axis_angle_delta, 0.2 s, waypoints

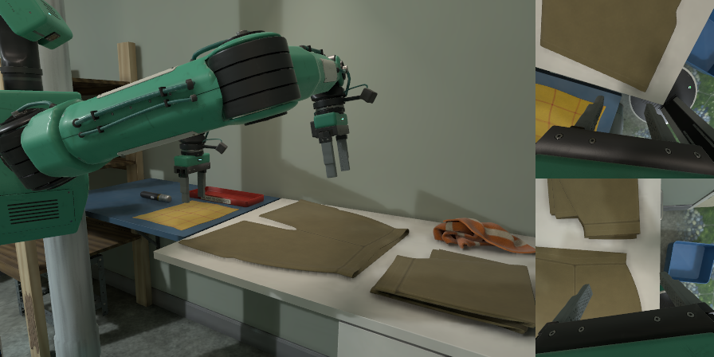R 627 -385 252, 8 -18 -98, -84 -54 4, 110. L 435 8 133, -1 0 -100, -84 -54 0, 66. Base. Camera 72 -962 383, 53 83 -19, 84 -54 0

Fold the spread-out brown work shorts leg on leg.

right position: 1.7 -2.3 -0.6; rotation: -0.15 -0.25 -0.95 6.4
left position: -1.2 -1.8 -1.3; rotation: -0.05 0.00 -1.00 6.5; gripper: 6.3
base: 0.0 0.0 0.0
